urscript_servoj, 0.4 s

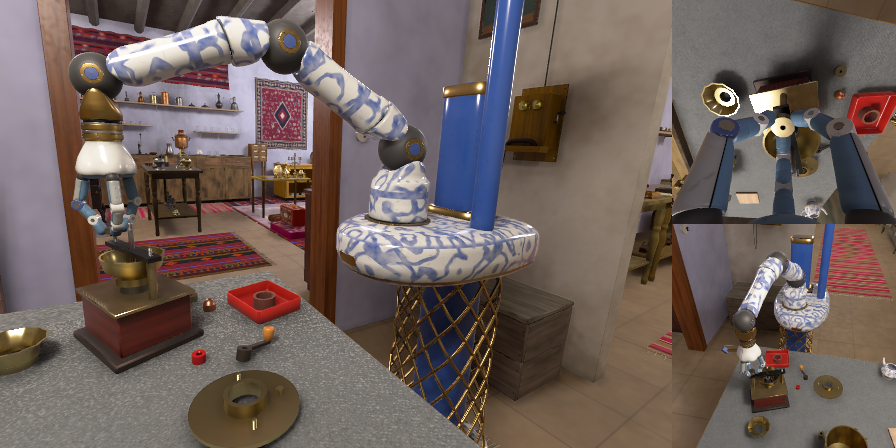R joints 10 51 1 61 0 69 -169, 648 -90 983, -1 2 -100, -94 34 2, 20, tips 0 -18 146, 15 8 145, -16 9 146. Torso joints 573. Base. Camera 641 644 1140, -52 -83 -22, -85 53 4
servoj([0.1679, 0.8894, 0.0195, 1.0604, 0.0011, 1.2055, -2.9463])
rq_move(219)
set_thumb([0.000, -0.018, 0.146])
set_index([0.015, 0.008, 0.145])
set_middle([-0.016, 0.009, 0.146])
set_torso([0.573])
set_base([0.000, 0.000, 0.0000])

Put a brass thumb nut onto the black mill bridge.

servoj([0.1697, 0.9013, 0.0208, 1.0637, -0.0002, 1.1898, -2.9467])
rq_move(247)
set_thumb([0.000, -0.001, 0.137])
set_index([-0.001, -0.003, 0.136])
set_middle([0.000, -0.004, 0.135])
set_base([0.000, 0.000, 0.0001])
